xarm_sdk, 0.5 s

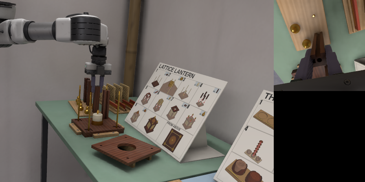R 654 47 116, 0 0 -100, 100 -9 0, 24. Base. Camera 160 -1197 420, 48 85 -22, 88 -47 9
arm.set_servo_cartesian([654.1, 46.7, 116.0, 180.0, -0.1, 84.6])
arm.set_gripper_position(183)
base.move(0.0, 0.0, 0.0)

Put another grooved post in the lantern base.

arm.set_servo_cartesian([653.8, 46.0, 140.9, 180.0, -0.2, 84.6])
arm.set_gripper_position(0)
base.move(0.2, 0.1, 0.0)
